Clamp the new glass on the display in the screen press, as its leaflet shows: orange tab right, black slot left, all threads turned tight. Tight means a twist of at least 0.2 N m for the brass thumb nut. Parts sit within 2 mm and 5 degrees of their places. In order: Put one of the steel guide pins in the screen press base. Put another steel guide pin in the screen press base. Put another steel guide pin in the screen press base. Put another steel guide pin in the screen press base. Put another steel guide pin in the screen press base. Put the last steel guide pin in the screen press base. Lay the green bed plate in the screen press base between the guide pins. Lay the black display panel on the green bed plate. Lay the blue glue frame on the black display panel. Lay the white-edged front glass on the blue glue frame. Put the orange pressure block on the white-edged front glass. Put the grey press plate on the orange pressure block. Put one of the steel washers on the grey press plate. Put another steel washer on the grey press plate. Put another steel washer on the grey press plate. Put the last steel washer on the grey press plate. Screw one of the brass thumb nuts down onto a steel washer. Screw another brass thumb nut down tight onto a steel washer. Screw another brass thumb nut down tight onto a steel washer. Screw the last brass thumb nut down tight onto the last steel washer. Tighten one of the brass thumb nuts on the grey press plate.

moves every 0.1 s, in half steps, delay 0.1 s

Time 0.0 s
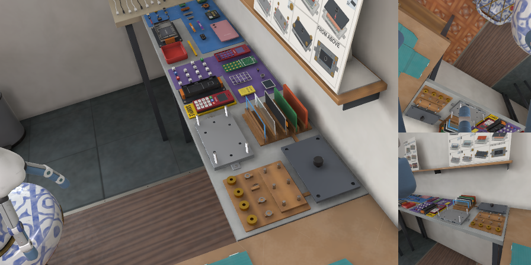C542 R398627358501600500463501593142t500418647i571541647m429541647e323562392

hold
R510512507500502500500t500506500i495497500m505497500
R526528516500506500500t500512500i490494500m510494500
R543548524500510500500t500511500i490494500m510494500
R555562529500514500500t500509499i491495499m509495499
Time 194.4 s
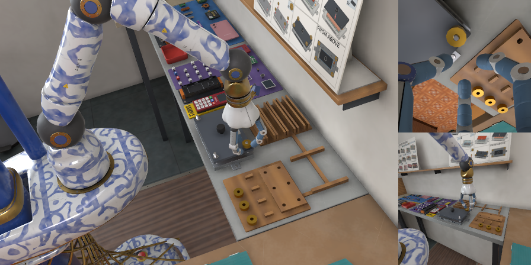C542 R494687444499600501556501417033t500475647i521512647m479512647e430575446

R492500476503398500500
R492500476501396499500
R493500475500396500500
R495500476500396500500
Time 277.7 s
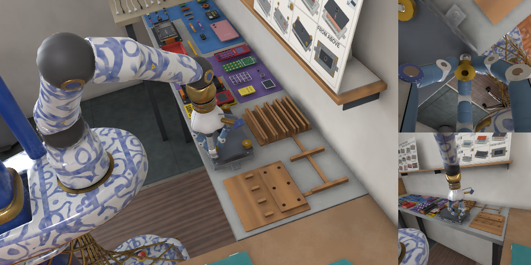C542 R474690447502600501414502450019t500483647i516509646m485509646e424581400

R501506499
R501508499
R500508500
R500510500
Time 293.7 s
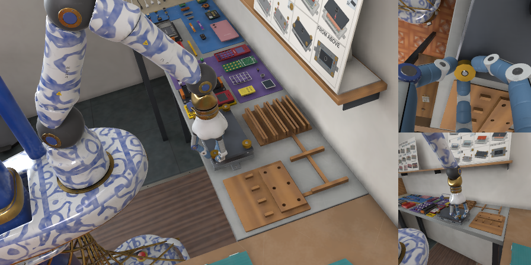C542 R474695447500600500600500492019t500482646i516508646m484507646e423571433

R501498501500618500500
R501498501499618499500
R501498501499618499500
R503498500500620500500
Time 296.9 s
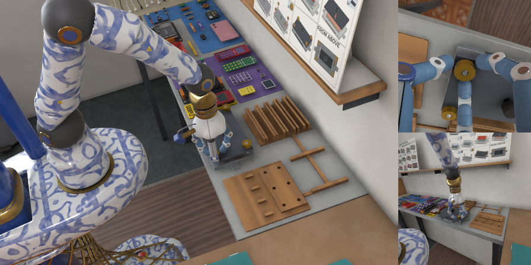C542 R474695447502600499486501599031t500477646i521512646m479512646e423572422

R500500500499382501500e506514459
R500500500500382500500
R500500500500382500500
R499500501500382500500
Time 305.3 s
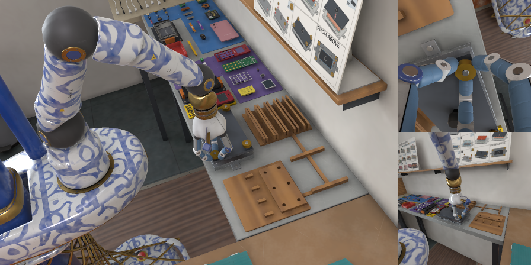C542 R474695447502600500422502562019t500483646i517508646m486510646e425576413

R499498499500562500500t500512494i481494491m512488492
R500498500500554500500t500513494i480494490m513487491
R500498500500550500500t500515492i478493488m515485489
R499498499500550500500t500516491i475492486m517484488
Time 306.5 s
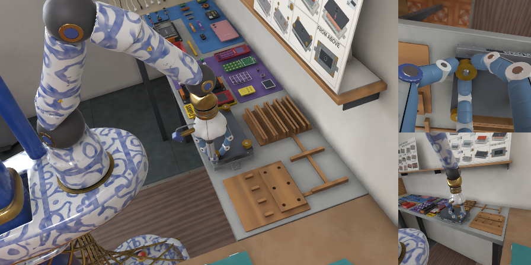C542 R474695446501600499513501599018t500484646i518507646m486508645e424572424

R497498503500518500500
R497498503500518500500t501517491i471496484
R499498501500518500500
R499498501500518500500
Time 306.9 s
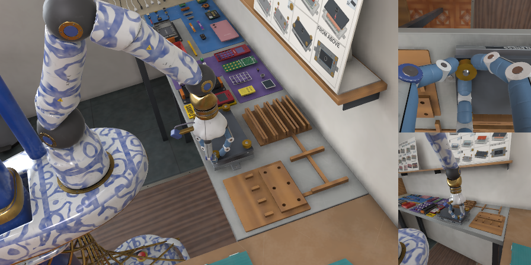C542 R474695446501600499526500597018t500484646i518507646m486508645e424572425

R497498503500516500500
R500500500500500500500
Rt501517491i470497484
hold
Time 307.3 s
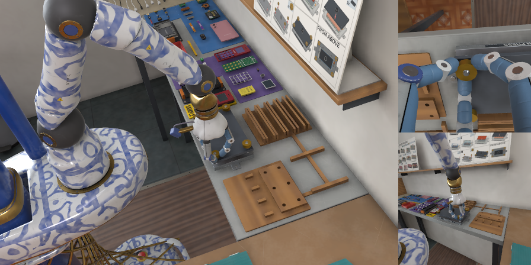C542 R474695446501600499530500595018t500484645i518507646m486508645e424572425

hold
Rt501516491i470497484m516485488
Rt501515492i472495485m516487489
Rt501508496i487496494m508493495
Rt500499500i500499500m500500501
Ri501500500m499500500
Rt500499500i500502500m498500500
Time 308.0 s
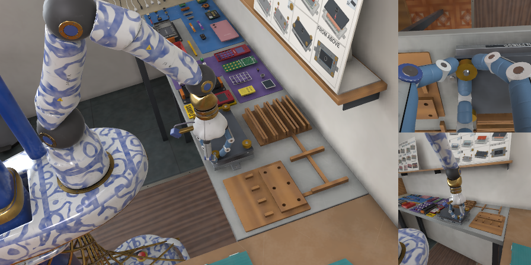C542 R474695446501600499530500595020t500483646i519507646m486509646e424572425

Rt500499500i500502500m498501500
Rt500497500i502502500m497501500
Rt500494500i503504500m495503500
Rt500494500i503504500
Ri501503500m497502501
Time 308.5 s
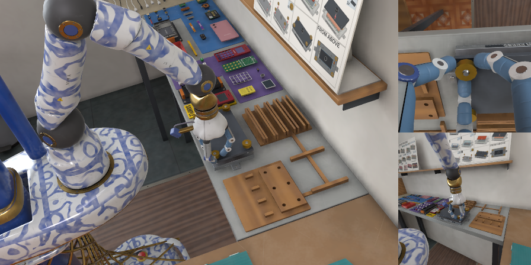C542 R474695446501600499530500595028t500479646i521510647m482510646e424572425

Rm498501501
R501484501500496500500t500500501
R504460501500492500500t500499501
R517454505500468500500t500501500i497499499m503499499
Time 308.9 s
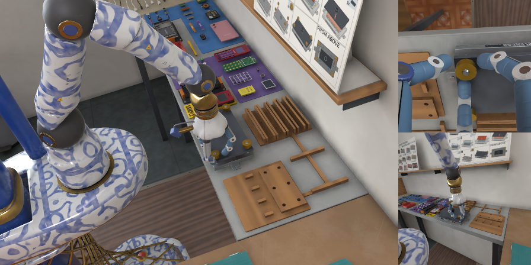C542 R475694446501600499529500596034t500475646i522513647m479512647e423571425

R534468510500436500500t500501500i499500500m500501500
R547482514499414501500
R550492514499408501500m499500500
R550496514500406500500m499500500
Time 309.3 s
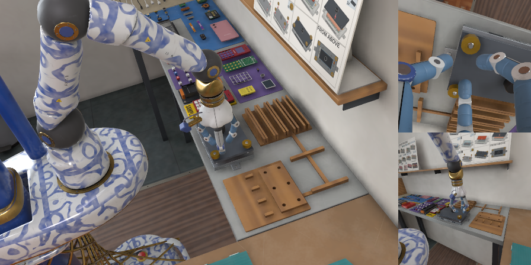C542 R481687448502600499489501599033t500475647i521513646m480512646e423572423

R551498515500406500500
R549500515500408500500
R546506515500414500500
R536514511501434499500e536536476
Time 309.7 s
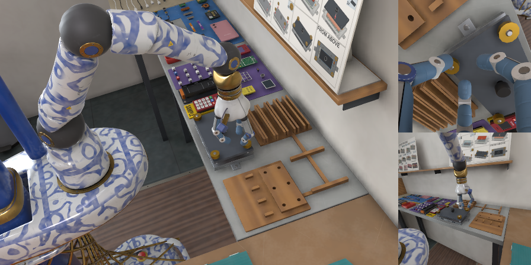C542 R491686452501600499428501570033t500476647i521513646m479512646e432579417

R519524506500464497500e526528483
R507520501500486497500e514514494
R501510501
R500502500500500500500
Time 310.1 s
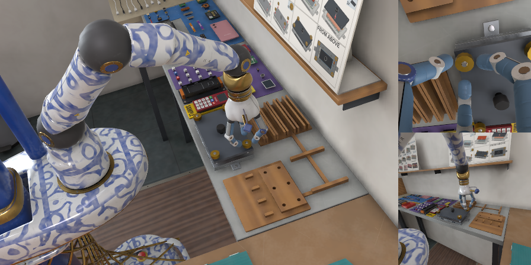C542 R496690453502600500410502543033t500476647i521513646m479512646e438585414

hold
R500498500500500500500
R500504500
R500514500
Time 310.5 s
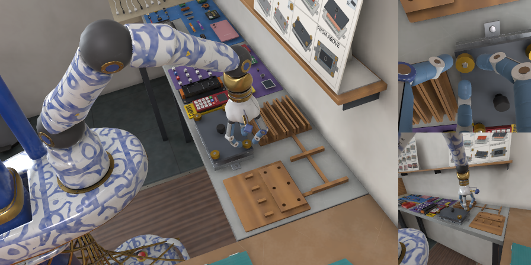C542 R497690453502600500410502543033t500476647i521513646m479512646e438585414

R500520500
R500518500500498500500
R500512500
R500506500
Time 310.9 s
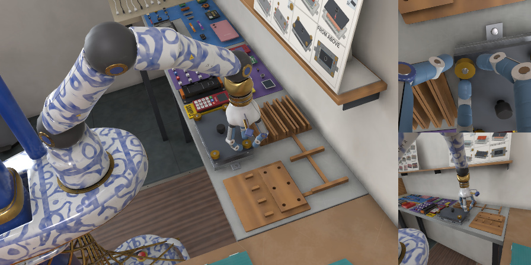C542 R497694453502600500409502542033t500476647i521513646m479512646e440586414

hold
hold
R500498500500506500500t500501500
R500500500500536500500t500505500i496497500m504498500
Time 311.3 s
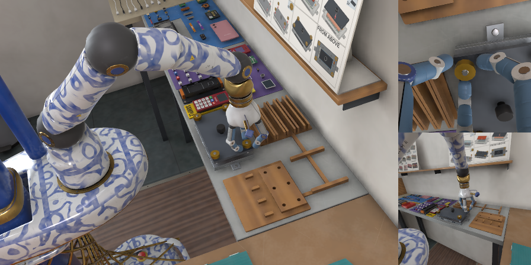C542 R497694453502600500409502542033t500476647i521513646m479512646e440587414

R499500499500566500500t500505500
R499500499500582500500t500505500i496497500m504498500
R501498499500586500500t500505500i496498500m504497500
R500498500500586500500t500505500i496498500m504497500
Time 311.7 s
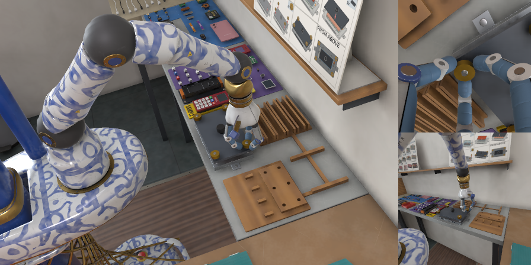C542 R496695453502600500439501579024t500481647i518510647m482511647e439585418

R500500500500586500500t500501500i499500500m501499500
R500500500500584500500t500508496i490495495m509494495
R500500500500584500500t500515492i481490489m518490489
R500500500500584500500t500520489i475486484m524486484
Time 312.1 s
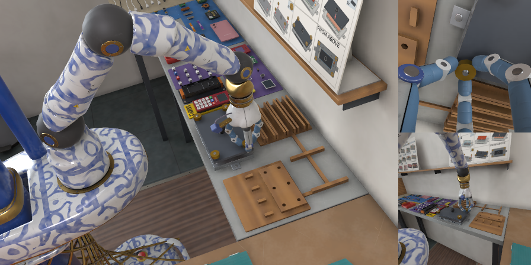C542 R497695453501600499498501600020t500483647i516509647m484509646e438582424

R499498501500582500500m522487485
R499498501500572500500t500518490m522488486
R500498500500558500500
R500498500500552500500e499498507
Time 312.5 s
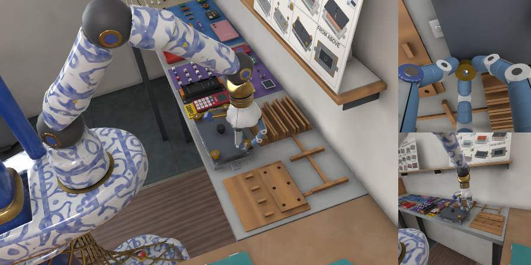C542 R496695453500600500551500586018t500484646i516509646m485509646e438581429

R499498501500550500500
R500498500500550500500t500516491i478489486m519489488
R501498501500550500500t500515493i480490488m517490490
R501498501500552500500t500513494i482491490m515492492
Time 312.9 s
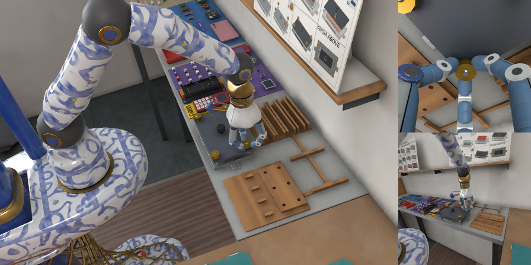C542 R496695453500600500579500561018t500484646i516508646m485509646e438580431

R501498501500552500500t500514493i481490489m516492491
R501498501500550500500t500516491i479489487m518490489
R501498501500550500500t500518490i476489485m520489487
R501498501499552499500t500519490i475489484m520488487
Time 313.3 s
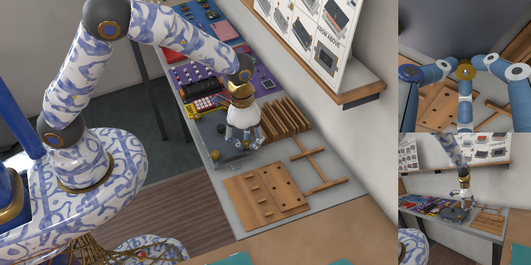C542 R496695453499600500596501527019t500483646i517507646m486509646e437580434

R501498501499552499500
R501498501500552500500
R501498501500550500500
R501498501499550499500
